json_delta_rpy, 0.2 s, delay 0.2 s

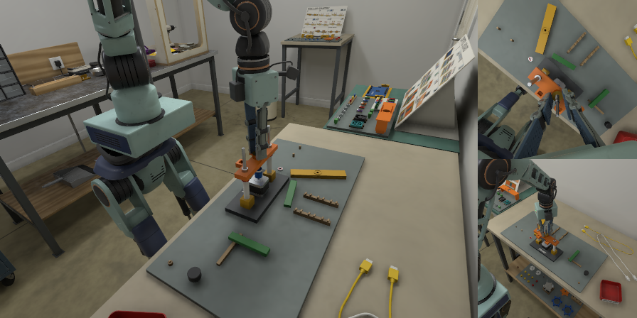R 443 -4 157, 0 0 -100, 84 -54 0, 25. Base. Camera 714 -480 475, -48 70 -53, 85 53 -7

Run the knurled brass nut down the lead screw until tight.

{"arm": {"rotation": {"roll": 0.0, "pitch": 0.0, "yaw": -21.0}, "grip": 0.15}}
